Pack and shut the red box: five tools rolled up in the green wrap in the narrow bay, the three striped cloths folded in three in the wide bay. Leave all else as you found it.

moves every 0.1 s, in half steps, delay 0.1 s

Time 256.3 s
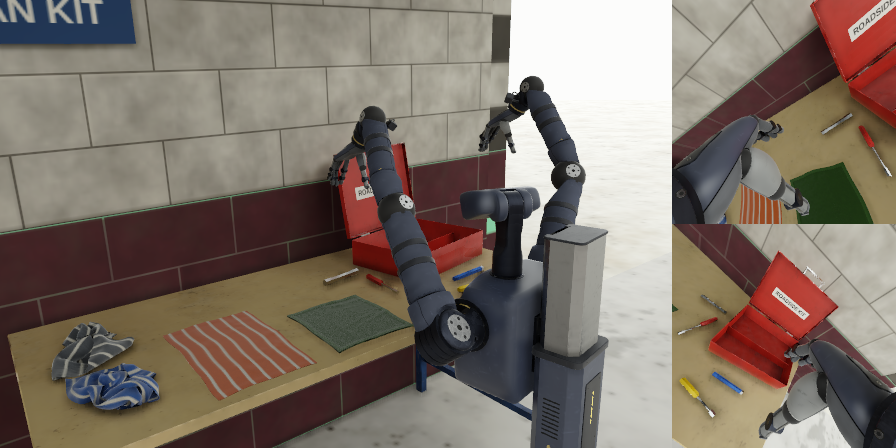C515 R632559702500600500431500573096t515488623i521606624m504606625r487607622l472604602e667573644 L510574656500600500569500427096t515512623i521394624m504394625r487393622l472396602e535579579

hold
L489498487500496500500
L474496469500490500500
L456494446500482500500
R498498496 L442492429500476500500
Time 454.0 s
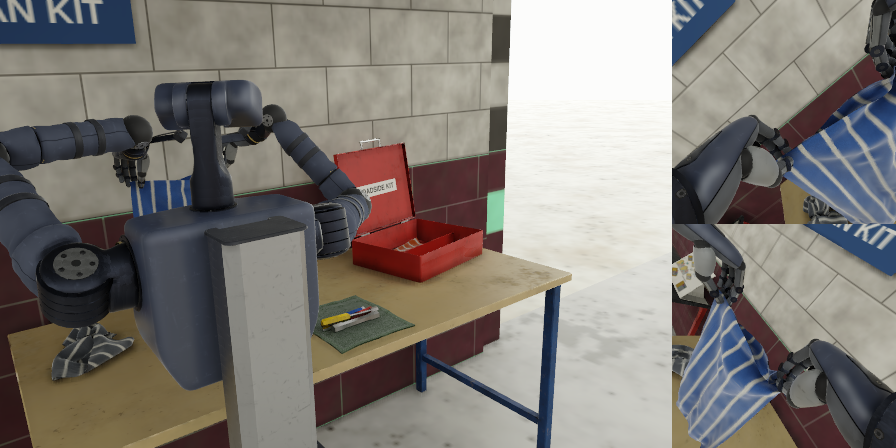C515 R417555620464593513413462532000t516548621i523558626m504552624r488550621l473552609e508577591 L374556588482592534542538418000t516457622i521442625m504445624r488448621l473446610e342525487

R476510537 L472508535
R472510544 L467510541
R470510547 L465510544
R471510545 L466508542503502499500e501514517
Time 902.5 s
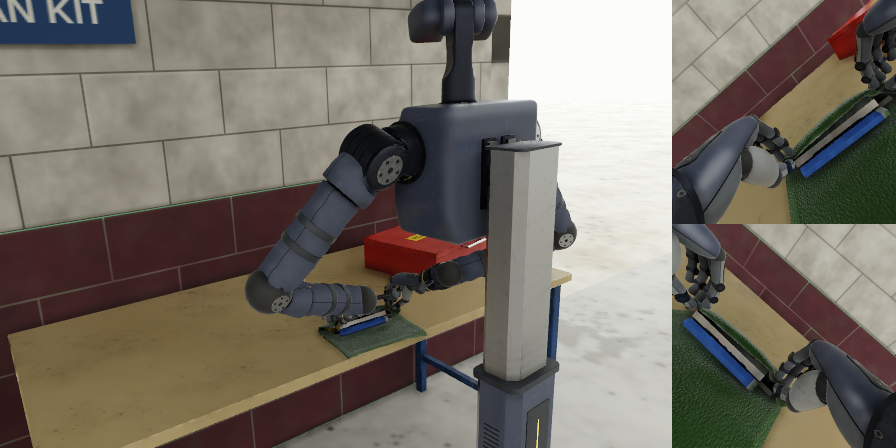C515 R536660623467590528431457558007t516537624i521559626m504559625r487559621l472560609e646603602 L496659596482590539537543418007t516463624i521440625m504441625r488443622l472440610e463597501

R514504485491500488500t500495500i500505500m500505500r500505500l500506500 L512506484489500496500t500506500i500495500m500495500r500494500l500494500
R514508485493500489500r500504500 L513508482487500495500i500496500r500495500l500496500
R515508483492500490500t501496500i500505500m500504500r500505500l500505500 L513508482488500493500t500503500i500496500m500496500r500495500l500495500
R517510480492500490500 L514510480490500494500t500504500i500496500m500496500r500495500l500496500
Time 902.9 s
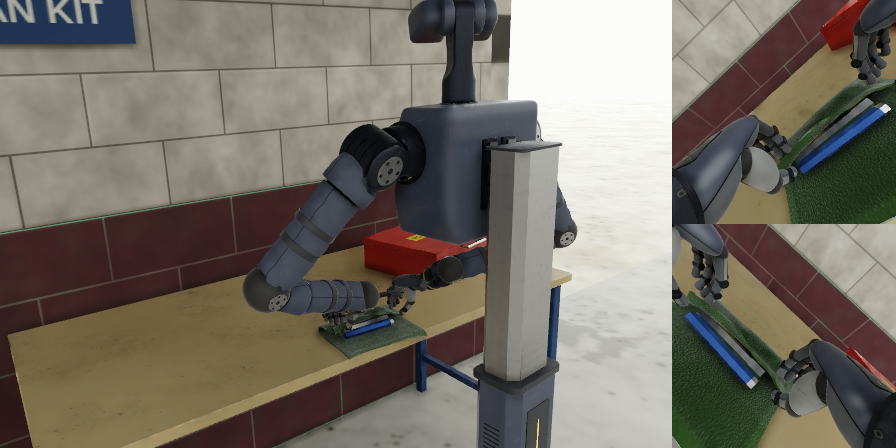C515 R539662620475594522428466561021t515529625i521564625m504565625r487565621l472567610e646603604 L499661592486594531538534414022t515472624i521435625m504435625r488435622l472433610e462596501

R518510478t500495500i500505500m500504500r500504500l500505500 L515510479493500496500t500504500i500496500m500496500r500496500l500496500
R519510476t500497500 L517510475t500504500i500497500m500497500r500496500l500497500
R521506473t500495500i500504500m500505500r500505500l500505500 L519506472t500504500i500496500m500496500r500496500l500496500
R521504473 L521504473e506502490
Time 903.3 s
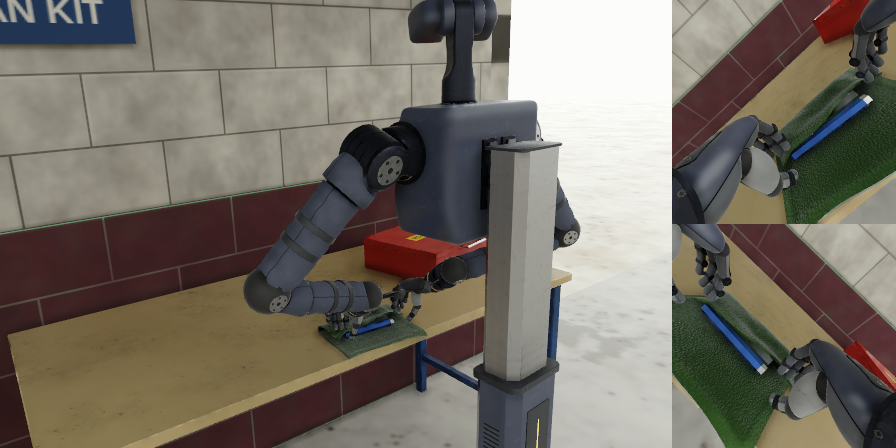C515 R543664615479596519427472562030t515524625i521570625m504570625r487570621l472572610e648602602 L502663588489596526539528412031t515476624i521430625m504430625r488429622l472428610e463597499

R515502483m500502500r500502500 L513502482
hold
hold
hold
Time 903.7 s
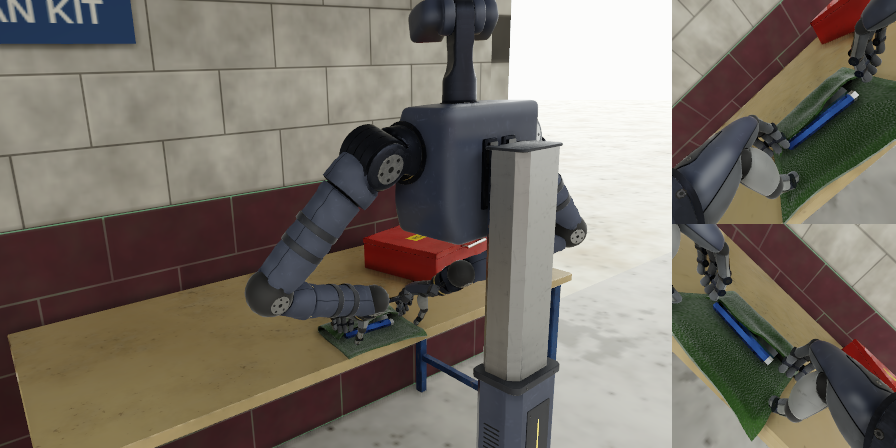C515 R546664611478596519427471562037t515521625i521572625m504573625r487573621l472576610e651601600 L505663583488596526539528413037t515479624i521427625m504427625r488427622l472425610e464597497

R491486507494502494500t500505500i500497500m500495500r500496500l501497500
R484470511490502489500t500510500i500492500m500490500r500491500l501492500
R474458517488502486500t500505499i500499500m500499500r500494500l500494500e468506542
R466456522485504482500t501514497i500493499m500497499r500494500l500493500e452510546
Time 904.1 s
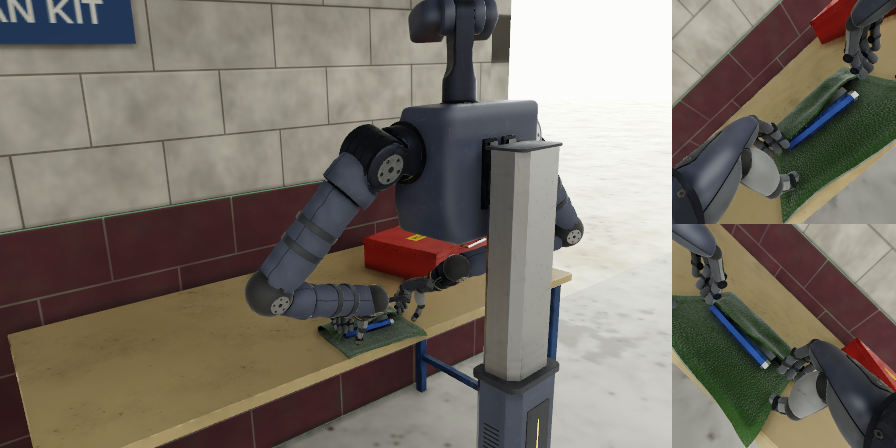C515 R544661612482597515427477564028t515525625i521569625m504568626r487569621l473572610e649601602 L505663584489596526539528412037t515479624i521427625m504427625r488427622l472425610e464597497

R454468526482506480500t500504500i500496500m500495500r500496500l500495500
R445484530482508480500t500501501m500495500
R440492530482508480500t499496501m500499500
R440494530481508482500t501510497i500494499m500497499
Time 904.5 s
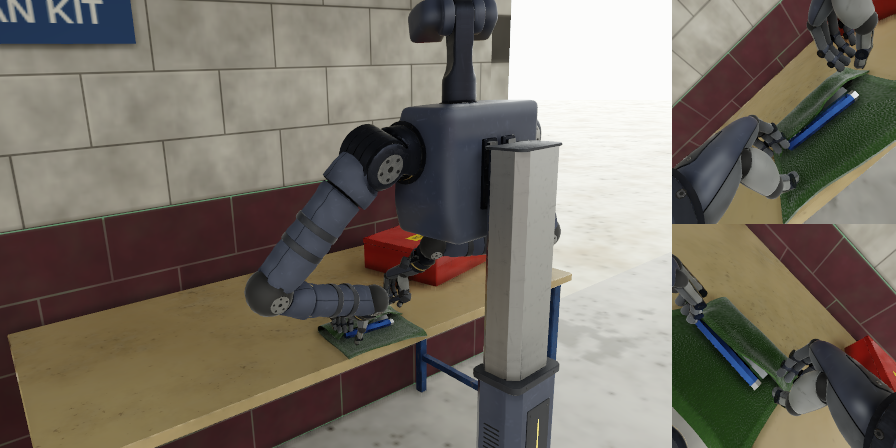C515 R535655618497600503428495569015t515533624i521564625m504563625r487563621l472565610e636605611 L505663584489596526539528412037t515479624i521427625m504427625r488427622l472425610e464597497

R439496531482508483500t500501500i500498500m500499500
R442502531484508484500t500504499i500498500m500498500
R454512526490504489500t499495502i500501501m500500501
R469524521
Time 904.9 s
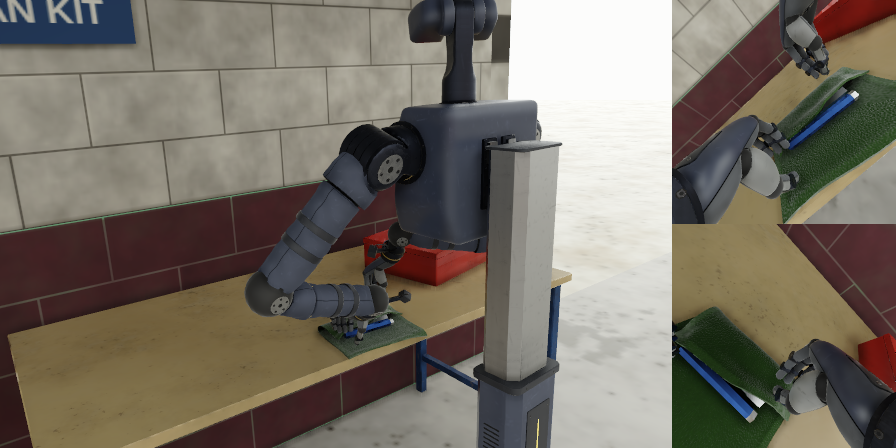C515 R523654624510599490433515572010t515536623i521560625m504561625r487562621l472564610e616609615 L505663584489596526539528412037t515479624i521427625m504427625r488427622l472425610e464597497

R482524515t500497501
R488520509
R492518505
R500516500
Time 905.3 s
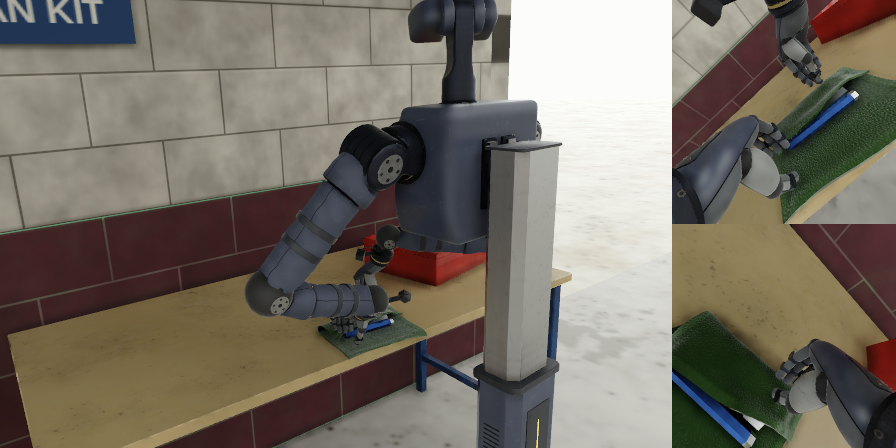C515 R518659627512599488433517572014t515533625i521561626m504561626r487562621l472564610e610609615 L505663584489596526539528412037t515479624i521427625m504427625r488427622l472425610e464597497

R504514498
R506510494
R507504492
R508500491
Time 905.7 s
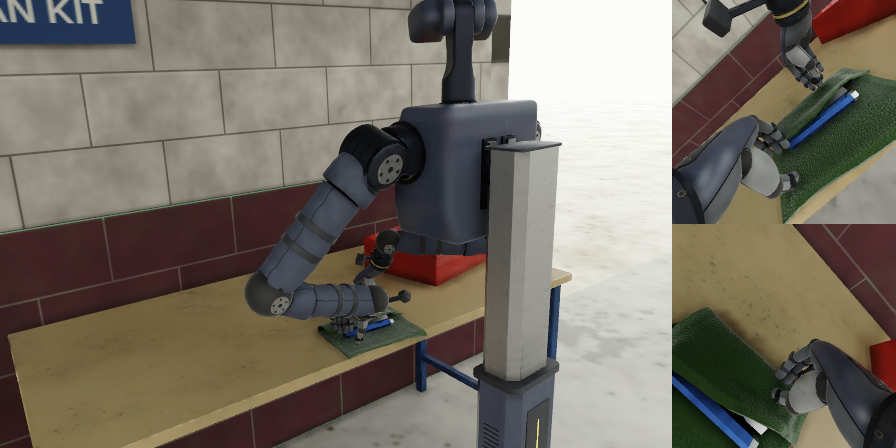C515 R518662627511599488433517572014t515532625i521561626m504561626r487562621l472564610e610609614 L505663584489596526539528412037t515479624i521427625m504427625r488427622l472425610e464597497

R509500489e508498502
R509500489m500500499
R509500489
R509502489i501500499
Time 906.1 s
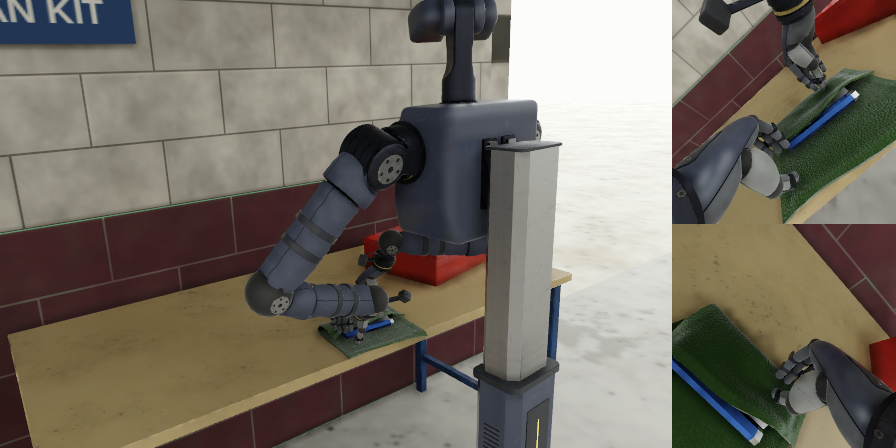C515 R520662625511599488433516572014t515533625i521561626m504561625r487562621l472564610e612609614 L505663584489596526539528412037t515479624i521427625m504427625r488427622l472425610e464597497

R509502489
R508502491
Ri500501500
R501500498
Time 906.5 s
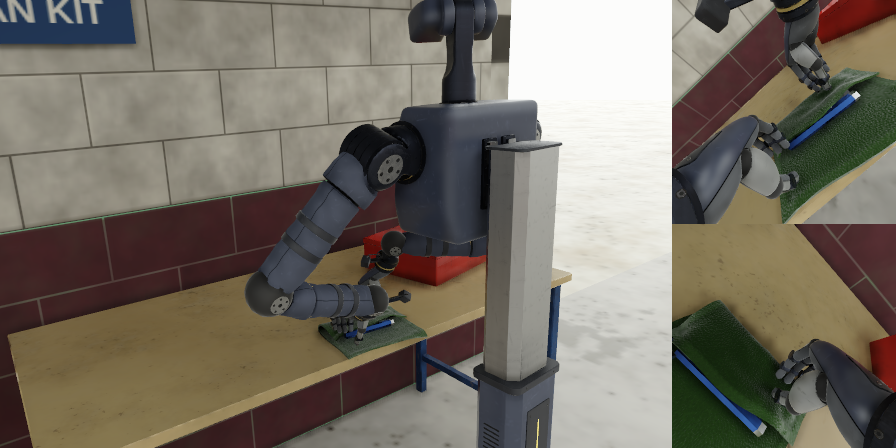C515 R521662623511599488433516572014t515533625i522561625m504561625r487562621l472564610e614610613 L505663584489596526539528412037t515479624i521427625m504427625r488427622l472425610e464597497

hold
Ri500500501
Rm500500501
hold
